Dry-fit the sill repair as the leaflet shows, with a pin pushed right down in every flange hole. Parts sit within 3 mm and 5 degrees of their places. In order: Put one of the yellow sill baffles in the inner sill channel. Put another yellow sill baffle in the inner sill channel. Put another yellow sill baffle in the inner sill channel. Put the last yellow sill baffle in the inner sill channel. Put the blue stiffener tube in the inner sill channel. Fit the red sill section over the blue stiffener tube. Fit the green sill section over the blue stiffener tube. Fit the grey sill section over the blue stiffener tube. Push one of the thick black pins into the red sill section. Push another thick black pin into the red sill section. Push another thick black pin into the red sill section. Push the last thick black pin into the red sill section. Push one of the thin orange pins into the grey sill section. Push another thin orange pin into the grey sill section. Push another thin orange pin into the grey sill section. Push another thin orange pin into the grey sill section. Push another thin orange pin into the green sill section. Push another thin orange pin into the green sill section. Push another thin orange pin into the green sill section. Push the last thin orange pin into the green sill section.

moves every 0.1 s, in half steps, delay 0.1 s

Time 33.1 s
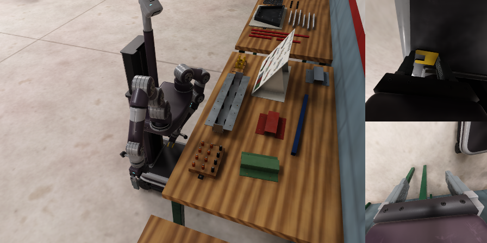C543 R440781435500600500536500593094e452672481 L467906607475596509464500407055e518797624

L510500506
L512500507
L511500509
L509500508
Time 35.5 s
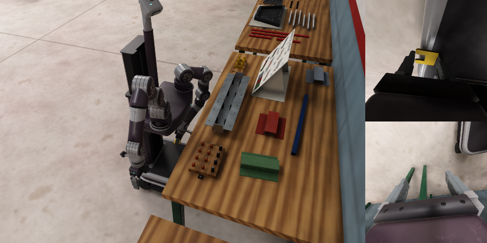C543 R440781435500600500536500593094e452671480 L480906615476597509464500407055e528792625

L513500506e485498550
L510500506e473498573
L507498507e480498547
L507498507e497498517
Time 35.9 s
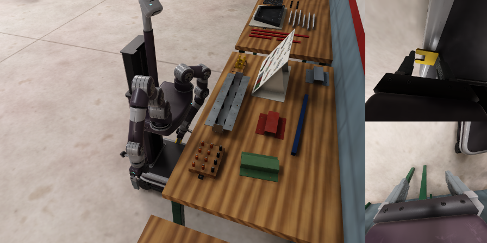C543 R440781435500600500536500593094e452672480 L483906616476597509464500407055e527791631

L508500505e505498503
L507500504e506498499
Le504498498
hold
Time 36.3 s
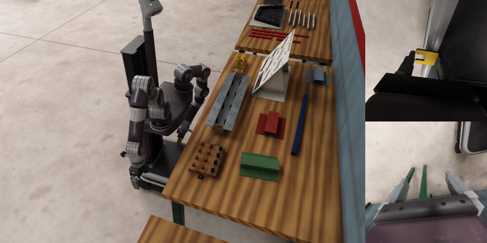C543 R440781435500600500536500593094e452672480 L484906617476597509464500407055e527791633

hold
hold
L500500500500500500511
hold
hold
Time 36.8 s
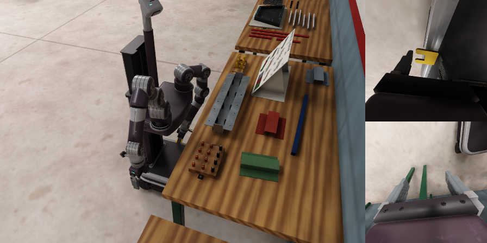C543 R440781435500600500536500593094e452672480 L484906617476597509464500407066e527791633

hold
L500498500
L500488500
L500474500
L500456500
L499446502500498500500
